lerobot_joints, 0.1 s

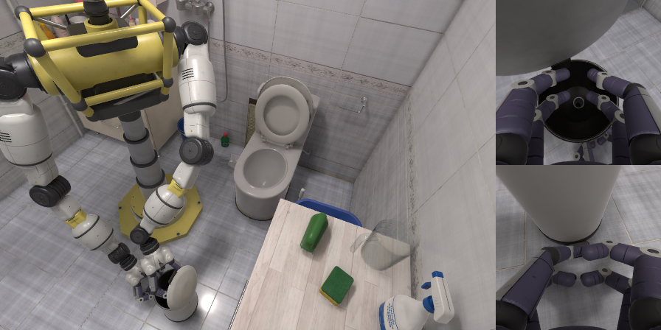R joints 6 13 -49 40 -125 -9 -118, 547 -223 35, 65 29 -70, 41 -91 0, 0, tips 0 1 234, 29 18 173, -29 18 173, -29 -18 173. L joints 52 -18 -131 50 -157 63 34, 669 -145 291, 70 7 -71, 10 -99 0, 38, tips 29 32 235, 29 -32 235, -29 -32 234, -29 32 234. Torso joints 547. Camera 1153 -137 1701, -52 41 -75, 55 83 6
{"right_j1.pos": 6.5, "right_j2.pos": 12.6, "right_j3.pos": -48.8, "right_j4.pos": 40.5, "right_j5.pos": -125.1, "right_j6.pos": -9.2, "right_j7.pos": -117.9, "right_grip.pos": 0, "right_thumb_x.pos": 0.3, "right_thumb_y.pos": 0.6, "right_thumb_z.pos": 234.4, "right_index_x.pos": 29.5, "right_index_y.pos": 17.8, "right_index_z.pos": 173.0, "right_middle_x.pos": -29.5, "right_middle_y.pos": 17.6, "right_middle_z.pos": 173.4, "right_ring_x.pos": -29.5, "right_ring_y.pos": -18.2, "right_ring_z.pos": 173.1, "left_j1.pos": 52.2, "left_j2.pos": -17.9, "left_j3.pos": -131.3, "left_j4.pos": 49.6, "left_j5.pos": -157.1, "left_j6.pos": 63.2, "left_j7.pos": 33.6, "left_grip.pos": 19, "left_thumb_x.pos": 29.5, "left_thumb_y.pos": 31.9, "left_thumb_z.pos": 234.6, "left_index_x.pos": 29.5, "left_index_y.pos": -31.8, "left_index_z.pos": 234.5, "left_middle_x.pos": -29.5, "left_middle_y.pos": -32.2, "left_middle_z.pos": 234.3, "left_ring_x.pos": -29.5, "left_ring_y.pos": 31.7, "left_ring_z.pos": 234.4, "t1.pos": 547.3}

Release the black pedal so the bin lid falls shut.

{"right_j1.pos": 7.0, "right_j2.pos": 12.5, "right_j3.pos": -50.0, "right_j4.pos": 39.7, "right_j5.pos": -125.1, "right_j6.pos": -9.5, "right_j7.pos": -116.8, "right_grip.pos": 0, "right_thumb_x.pos": -0.7, "right_thumb_y.pos": -6.2, "right_thumb_z.pos": 237.3, "right_index_x.pos": 29.5, "right_index_y.pos": 18.4, "right_index_z.pos": 173.5, "right_middle_x.pos": -29.5, "right_middle_y.pos": 17.6, "right_middle_z.pos": 173.2, "right_ring_x.pos": -29.5, "right_ring_y.pos": -18.3, "right_ring_z.pos": 173.1, "left_j1.pos": 53.2, "left_j2.pos": -17.5, "left_j3.pos": -131.2, "left_j4.pos": 53.0, "left_j5.pos": -157.4, "left_j6.pos": 65.8, "left_j7.pos": 34.6, "left_grip.pos": 19, "left_thumb_x.pos": 29.5, "left_thumb_y.pos": 31.4, "left_thumb_z.pos": 234.6, "left_index_x.pos": 29.5, "left_index_y.pos": -32.0, "left_index_z.pos": 234.4, "left_middle_x.pos": -29.5, "left_middle_y.pos": -32.3, "left_middle_z.pos": 234.2, "left_ring_x.pos": -29.5, "left_ring_y.pos": 31.9, "left_ring_z.pos": 234.3, "t1.pos": 547.1}
